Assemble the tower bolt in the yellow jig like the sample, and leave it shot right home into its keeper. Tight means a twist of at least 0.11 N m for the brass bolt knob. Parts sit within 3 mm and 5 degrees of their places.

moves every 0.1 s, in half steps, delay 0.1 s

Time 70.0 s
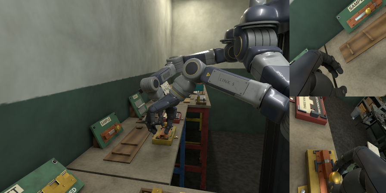C509 R528570489500600501579499561022t515526625i524562626m506563626r490541566l478539560e546497530 L515553414500600501597500474025t515474625i524433625m507434625r490459566l479461560e590527351

R502500499t501517496i499496498m500493497r500500497l501501498
R502500499498510501500t501516496
R503500501498524501500t501516496i499494498m500493497r500500497l501501497
R505500501500556500500t501515496m499492497r500500497e508512521
R504500500500592500500l501500498
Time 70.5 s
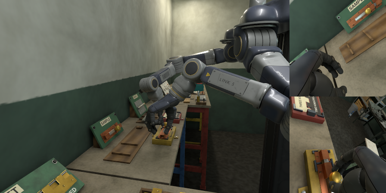C509 R528571489500600500587500549018t515529624i524562625m507563625r490541563l479540557e547499532 L515553413500600501597500474025t515474625i524433625m507434625r490459566l479461560e590527351

R504500500500608500500t501517495i499493498m499491497r500500497l500500498e525524557
R503500501498612501500t502519494i499492497m500491496l500500498
R503500501498614501500t502521493i498491497m500490496r500500497l500500498e546528582
R502500499500614500500t502519494i498492497r500501497l500501498
R502500499500612500500l500501498e568528583
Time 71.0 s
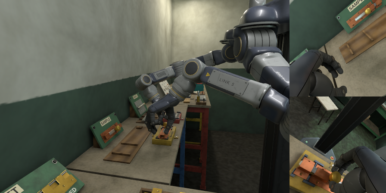C509 R528571489500600500587500450018t515529624i524561625m507562625r490540559l479540554e558506552 L515553414500600501597500474025t515474625i524433625m507434625r490459566l479461560e590527351

R501500502500612500500r500501498l500501498
R501500502500612500500t502517495i499493498m499491497r500501498e582518575
R501500502500612500500m499491496l500501499
R501500502500604500500t502519494i499492497m499490496r499501499
R501500502500594500500t502520494i498491497r499501499
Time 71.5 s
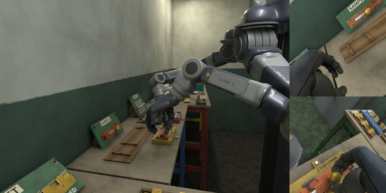C509 R528571488500600500499500400018t515529624i524562625m506563625r490542556l478542551e579511571 L515553414500600501597500474025t515474625i524433625m507434625r490459566l479461560e590527351

R501500502501588502500e549518520
R501500502501582502500
R501500502500580500500e534548491
R501500502500582500500t502518494
R499500503500592500500t501514496i499493498m500492497
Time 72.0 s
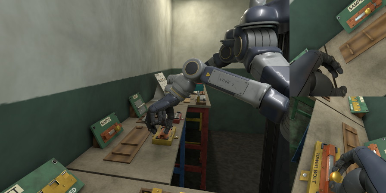C509 R528571488500600500428500431018t515530624i523562625m505563625r490543556l478542551e590521571 L515553414500600501597500474025t515474625i524433625m507434625r490459566l479461560e590527351

R499500503500602500500t501516495i499492497m500491496
R498500504503608501500t502519494i499491497m500490496
R499500505503612501500m500489495e474572397
R500500504502616499500
R501500506503604501500t500512497i499495499m500493498e454532402
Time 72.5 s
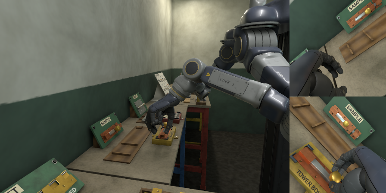C509 R527571488500600499403501522018t516529624i524561625m506562625r490543556l478542551e588543546 L515553414500600501597500474025t515474625i524433625m507434625r490459566l479461560e590527351

R503500505503562501500t500504499i500498499m500498499
Rt500499500i500501500m500501500
Rt500498500i500502500m500502500
Rt500497500i500504500m500504500
Rt499497500i500505500m500506500r500500501
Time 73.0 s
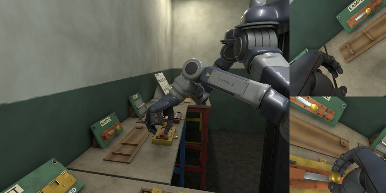C509 R527571489500600500418500557023t516526625i524564625m506564625r490543556l478542551e584545539 L515553414500600501597500474025t515474625i524433625m507434625r490459566l479461560e590527351

Rt499497500i500505500r500499502l500500503
Rt499499500r500498506l501498505
Rr500499504l501497504
Rr500499506l501498504
R503498501498490501500r500499505l500500503
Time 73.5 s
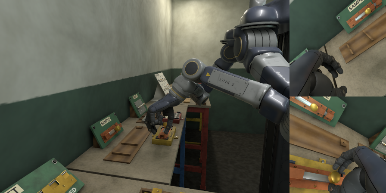C509 R527571489500600500418500557031t515524625i524569625m506569625r490541561l478539556e584545539 L515553414500600501597500474025t515474625i524433625m507434625r490459566l479461560e590527351

R502498499498446501500e527490549
R502500499500404500500l500500502e541470589
R503498501500388500500r500500501
R504498500500384500500e528430607
R504498500498390501500
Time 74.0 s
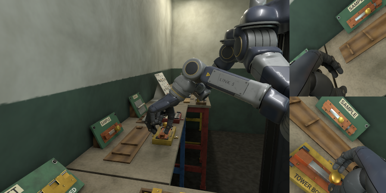C509 R527571489501600501400501490031t515524625i524569625m506569625r490540566l478539559e592535561 L515553414500600501597500474025t515474625i524433625m507434625r490459566l479461560e590527351

R504500500497396499500
R503500501497404499500
R500496500497414499500
R500496500498420501500
R500496500498420501500
